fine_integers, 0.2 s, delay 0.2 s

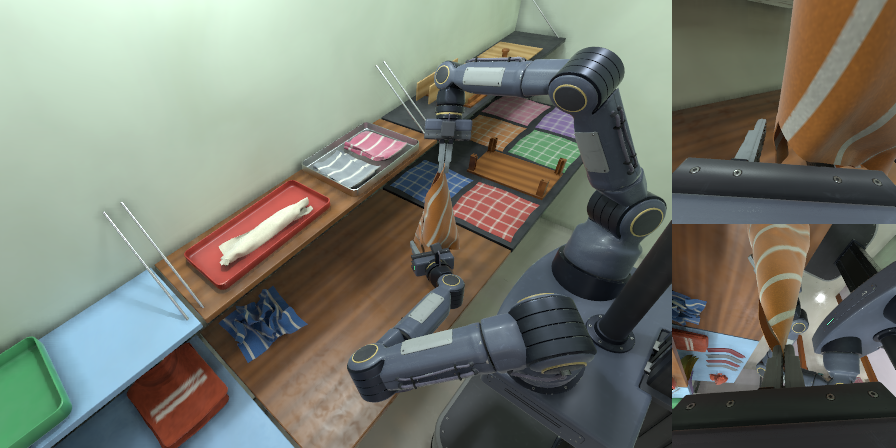R 442 -65 432, -29 49 -82, -86 -51 0, 2. L 471 -35 156, 78 -58 -21, -60 -80 0, 42. Base. Camera 51 659 1013, 55 -48 -69, -72 -69 -10
44210,-6531,43232,-23812,13635,7452,190,47115,-3533,15595,20634,-6830,16721,4229,0,0,0

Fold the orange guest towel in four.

44212,-6517,43237,-23808,13653,7445,0,47075,-3497,15623,20639,-6835,16720,4229,-1,16,1
